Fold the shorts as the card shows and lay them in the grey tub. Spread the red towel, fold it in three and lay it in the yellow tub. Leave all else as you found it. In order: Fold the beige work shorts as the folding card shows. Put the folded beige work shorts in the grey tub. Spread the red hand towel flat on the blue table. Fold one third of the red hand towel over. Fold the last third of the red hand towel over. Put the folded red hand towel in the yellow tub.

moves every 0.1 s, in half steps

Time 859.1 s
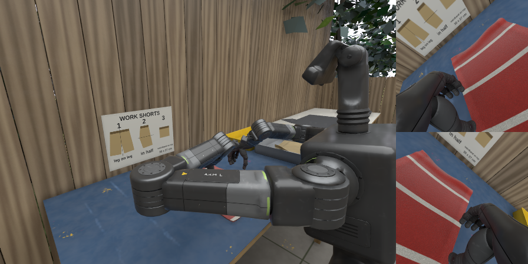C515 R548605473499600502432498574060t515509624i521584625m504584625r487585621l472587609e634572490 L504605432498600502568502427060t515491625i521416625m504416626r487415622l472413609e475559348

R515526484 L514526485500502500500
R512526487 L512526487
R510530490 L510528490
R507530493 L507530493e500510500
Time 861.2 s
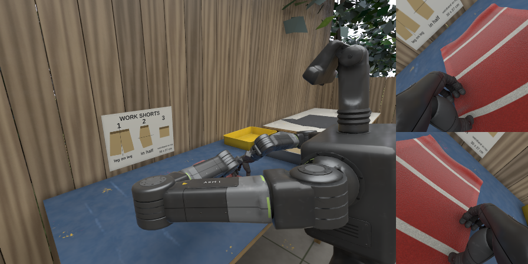C515 R550620470498600502432498573060t515510625i521584625m504584625r487585621l472587609e638580489 L507620429498600502567502426044t515482624i521424625m504422625r488427622l472425609e476567347

R501506499t501499500 L501504499i500502500r500502500l500502500
Lm500503500r500503500l500503500
L500504497i500502500
Rm500501500 Lr500502500l500502500
Lm500502500
Li500501500r500501500l500501500
R501504499m501501500
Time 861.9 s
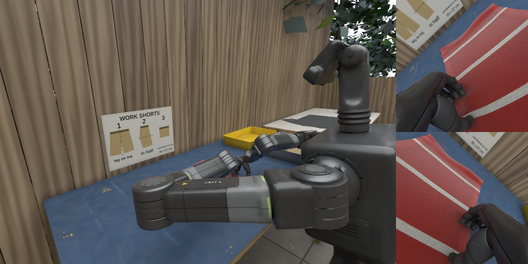C515 R550620470499600501432498573060t515509625i521584625m504584625r487585621l472587609e638580489 L507620429499600502567502426041t515482625i521426625m504426625r488431622l472429609e476567347

Lt500499500i500501500r500501500l500501500
Rt500504499i500495500m500495500r500495500l500494500 Lt500494499i500504500m500503500r500501500
Rt500504500 Lt501485497i500509499m500505499
Rt500505500i500495500r500495500l500494500 Lt502475494i500513497m500508498r500501500l500501500
Rt500506500i500495500m500495500r500495500l500494500 Lt502476493i500513496m500508498r500502500l500503500
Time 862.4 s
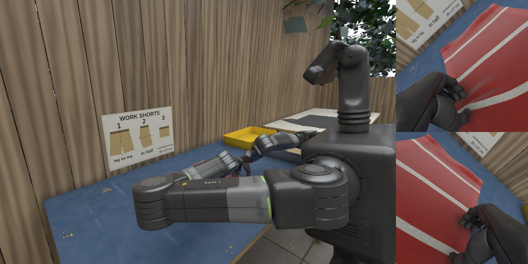C515 R550620470499600501432498573055t515510624i521580625m504580625r487580621l472580609e638580489 L507621429499600502567502426015t516464621i521436624m504432624r488432622l472430609e476567347

Rt500505500i500495500r500495500l500494500 Lt501483495i500511498m500507499r500504500l500504500
R501506499t500505500i500495500m500496500r500495500l500494500 L501502499m500506500r500505500l501505500
R501504499t501505500i500495500m500496500r500495500l500494500 L501502499t501491498i499508499m500505500r500504500l501504500
Ri500495500m500496500r500495500l500495500 Lt501490497i499509498m500506500r500504500l500505500
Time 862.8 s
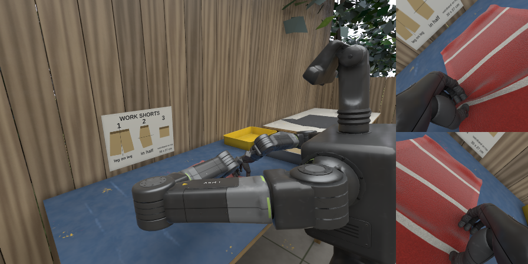C515 R550620470499600501432498573047t514513624i521574625m504575625r487573621l472572609e638580489 L507621429498600502567503426006t516460621i521440624m504437624r488437622l473436609e476567347

Rt501506500i500495500m500496500r500495500l500495500 L501504499t501488496i499510498m500506499r500504500l500504500
Rt500506500i500495500m500496500r500495500l500495500 Lt501487495i500510497m500506499r500504500l500504500
Ri500495500m500496500r500495500l500495500 Li500511497m500506499r500504500l500503500
Rt500506500i500495500m500496500r500496500l500495500 Lt501486494m500506498r500503500l500503500
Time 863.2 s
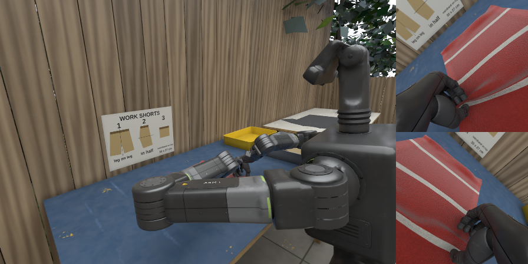C515 R550620470499600502432498573039t514516624i521569625m504570625r487567621l472566609e638580489 L507621429498600502567503426005t516460621i521441624m504439624r488442622l472440609e476567347

R501506499t500506500i500495500m500496501r500496500l500495500 Lt501485494i500511496m500507498
Rt501506500i500495500m500496501r500496500l500495500 Li500512496r500502500
R501504499t501507500i500494500m500496500r500496500l501495500 Ll500501500
Rt501507500i500494500m500495500r500496500l501495500 Lt501484494m501507498r500502500l500501500
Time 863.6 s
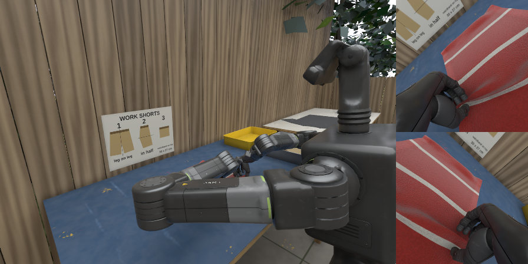C515 R550620470499600502432498573030t515520625i521564626m504566625r487562621l472560609e638580489 L507621429498600502567503426005t516460621i521441625m504440625r488444622l472442609e476567347

Rt500507500i500494500m500495500r500495500l500495500
Rt500507500i500493500m500495500l500495500 Li499513496l500501500
Rt500507500i500493500m500495500r500495500l500495500 L503504497t501483493m500507497r500501500l500501500
Rt500508500i500492499m500495500r500495500l500495500
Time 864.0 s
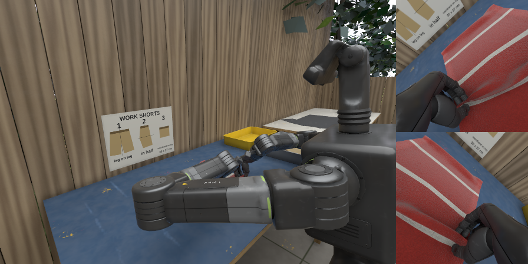C515 R550620470498600502432498573018t515526625i521557626m504560625r487557621l472554609e638580489 L507620429498600502567503426004t516460622i521441625m504440625r488445622l472443609e476567347

Rt500508500i500492499m500495500r500495500l500495500 Lm500508497r500501500l500501500
Rt500508500i500492499m500494500r500495500l500496500 Li499514495
Rt501504499i500493498m500494499r500495500
Ri500494498m500493499r500495500 Lr500501500
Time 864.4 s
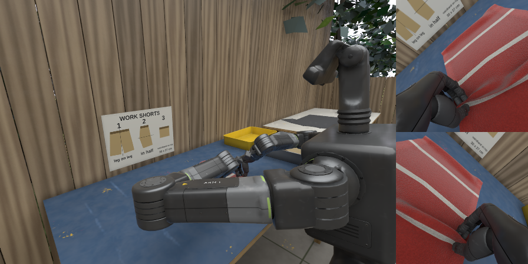C515 R550620470498600502432498573010t514528625i522550626m504556626r487550622l472549609e638580489 L507620429498600502567503426004t516460622i521441625m504441625r488446622l472444609e476567347

R503504500t501511498i499496499m500497499r500496500 Ll500501500
Rt502521495i499492497m500496498r500497500
Rt503529490i498488494m501494496 L503504497
R501506499t504531488i498484493m501493496
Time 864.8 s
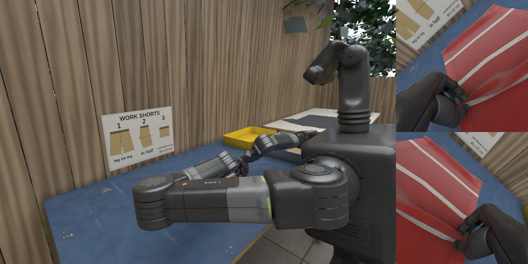C515 R550620470498600502432498573004t514534624i521552626m504554625r487547622l472549609e638580489 L507620429498600502567503426004t516460622i521441625m504441625r487446622l472445609e476567347

hold
R503504497t504527489
hold
R501506499 Lt501482493
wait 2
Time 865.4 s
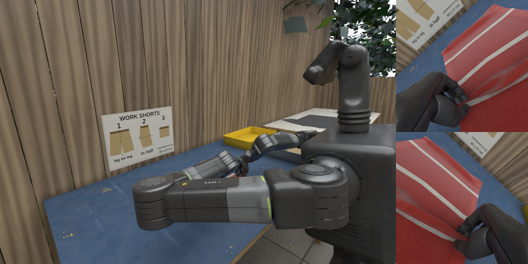C515 R550620470498600502432497573004t514534624i521551626m505554625r487547622l472549609e638580489 L507620429498600502567503426004t516460622i521441625m504441625r487446622l472445609e476567347

Lm500508497r500501499
Li499515495
R503504497 Lt502482492
Lm501509497r500501500l501501500
Rm500492497 Lt502481492
R501506499
Li500516495r500501500
Rt504528489 L501504496
Li500516494m500509496l500501500
Lt502479491r500501500
hold
R503504497
hold
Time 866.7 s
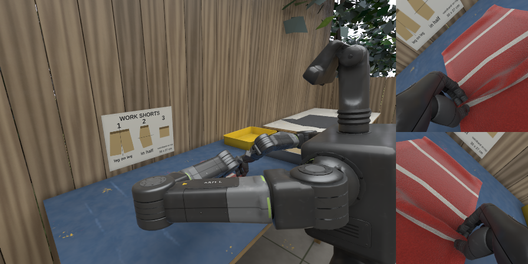C515 R550620470498600502432497573004t514535624i521552626m504554626r487547622l472549609e638580489 L507620429498600502567503426004t516461623i520442626m504442626r487449622l473447609e476567347

hold
R501506499
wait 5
R501502499 L500502497
R501498499 L500498497
R501494499 L500494497
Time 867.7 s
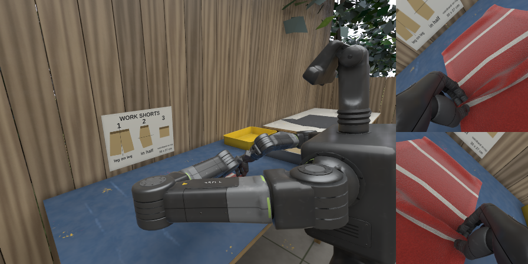C515 R550620470498600502432498573003t514535624i521552626m504554626r487547622l472549609e638580489 L507620429498600502567503426004t516461623i520442626m504442626r487449622l473447609e476567347

R501488499 L501488499
R501480499 L500480500
R500476500501500501500 L500474500
R499472501 L499470501
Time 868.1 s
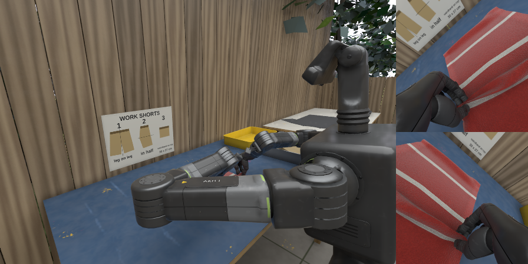C515 R550617470499600502432498573003t514535624i521552626m504554626r487547622l472549609e637578489 L507617429499600502567502426004t516461623i520442626m504442626r487449622l473447609e476565347

R497468503 L499468501
R497462503 L497462503501498501500
R496460502501500501500 L497460503
R494454503 L496456504501500501500
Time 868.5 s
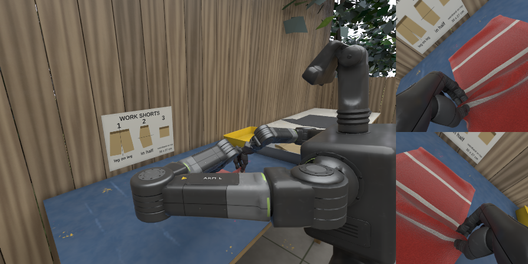C515 R549609471498600503432496573003t514535624i521552626m504554626r487547622l472549609e636575490 L506609430498600502568503427004t516461623i520442626m504442626r487449622l473447609e475562348

R496452504 L496452504
R496450504501502501500 L494450506500500503500e500470506
R496450504503502503500 L494450506502500504500e500468506
R494450506503500503500e490472505 L494450506503500503500e500472503
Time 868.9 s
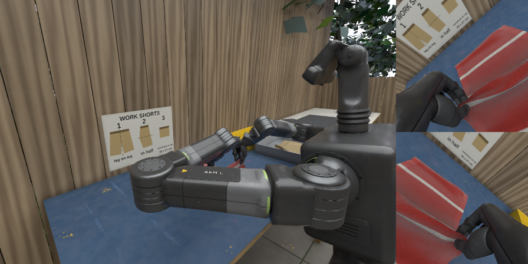C515 R548599472496600504433495574003t514535624i521552626m504555626r487547622l472549609e633571491 L505599432496600503568505426004t516460623i520442626m504442626r487449622l473447609e475556349

R493450507503500503500 L495450509503500503500
R493450507503500503500 L493450510503500503500
R492450509503500503500 L492450509504500504500
R492450509504500504500 L492450509
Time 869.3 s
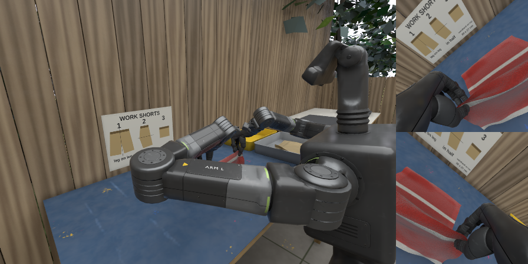C515 R546588474494600506433492574003t514535624i521552626m504555626r487547622l472549609e631565491 L503588434494600505567508427004t516460623i520442626m504442626r487449622l473447609e476551349

R492450509 L492450509503500503500
R490450510504500504500 L490450510504500504500
R490452510 L489450512504500504500
R490450510503500503500 L489452512503500503500
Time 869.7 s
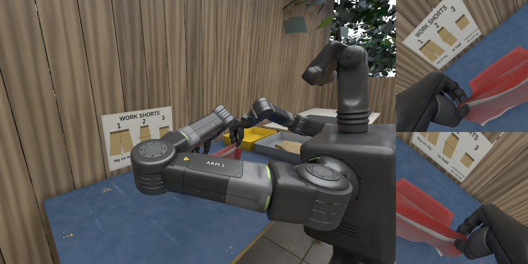C515 R544578477492599508433489573003t514535624i521552626m504555626r487547622l472549609e629561491 L501578437492599508567511427004t516460623i520442626m504442626r487449622l473447609e476547350

R490450510504500504500 L489452512503500503500e504476504
R490452510504500504500 L489452512504500504500e506474506
R490450510504500504500e490472499 L490450510504500504500e506478503
R489452512503500503500e490472499 L490452510504500504500e507480504
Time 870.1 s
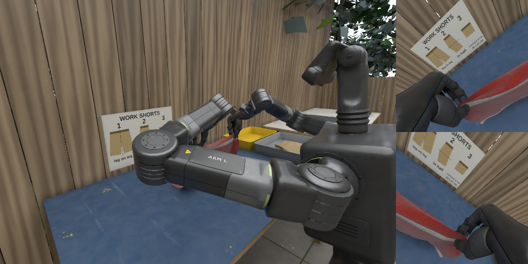C515 R541568480490599511433485573003t514535624i521552626m504555626r487547622l472549609e627556491 L498568440490599510567515427004t516460623i520441626m504442626r487449622l473447609e477542351

R489450512503500503500 L489450512r500501500
R490452510503500503500 L489452512503500503500
R489452512504500504500 L488452513503500503500
R489454512 L488452513504500504500
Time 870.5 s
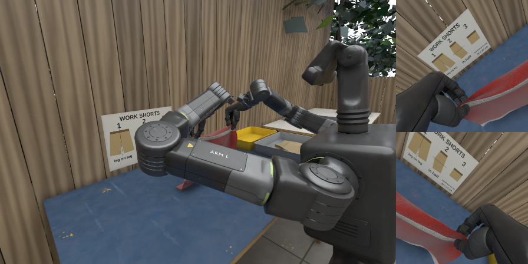C515 R539558483488598513433482572003t514535624i521552626m504555626r487547622l472549609e624550491 L495558443488598512566517427004t516460623i520441626m504442626r487449622l473447609e479537353

R489452512503500503500 L488452513
R488452510504500504500 L488454513503500503500
R488452513 L488452513503500503500
R488454513503500503500 L488452513506500503500
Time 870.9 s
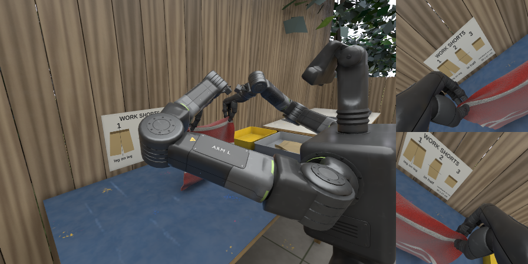C515 R536548486486598515434479572003t514535624i521552626m504555626r487547622l472549609e621545489 L492548446486598514566520428004t516460623i520441626m503441626r487449622l473447609e480534355

R486452515503500503500 L488452513
R486454515504500504500 L488454513503500503500e512476511
R488454513i498482492m500491495 L486456515503500503500m501510496e513474512
R489458512503500503500 L488458513504500504500
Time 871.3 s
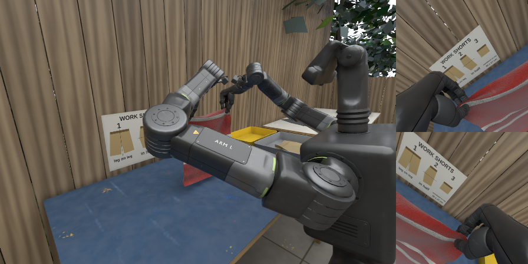C515 R533539489484597517434477572003t514535624i521552626m504555626r487547622l472549609e618540488 L489540449485597516566522428004t516460623i520441626m504441626r487449622l473447609e483529357

R489460512503500503500 L489462512
R490466510503500503500 L490464510503500503500i500517494l500501500
R492470509503500503500t504528488m501490495 L490470510503500503500
R492472509e497484494 L492474509
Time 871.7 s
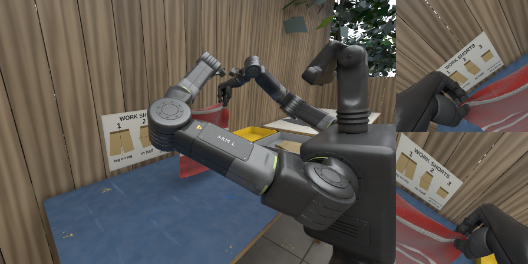C515 R530531492483597519435474571003t515535624i524551626m503555626r487547622l472549609e615537486 L486531452483597518565525429004t517460623i522441626m504442626r487449622l473448609e485526360

R493476507501500501500 L494476506t501479491
R496480504501500501500 L496478504501498501500r500501500
R497484503501500501500 L497484503
R497488503 L497488503501500501500
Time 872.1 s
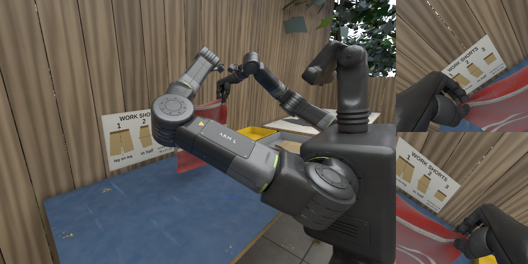C515 R528527494482596519435473571003t515535624i524551626m504556626r487547622l472549609e614534485 L485527454482597519566526429004t517460623i522441626m504442627r487450622l473448609e486524361

R499490501501500501500 L499492501
L500494500
hold
hold
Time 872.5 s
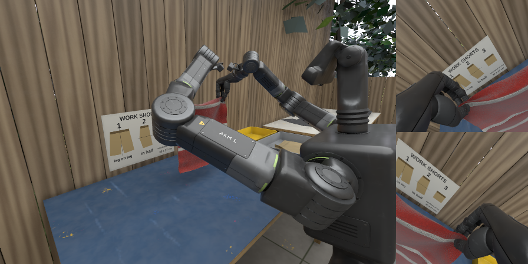C515 R528526494482596520435473571003t515535624i524551626m504556626r487547622l472549609e614533485 L485526455482596519565527429004t517460623i522441626m504442627r487450622l473448609e486524362

hold
E500495
E500474
E500446
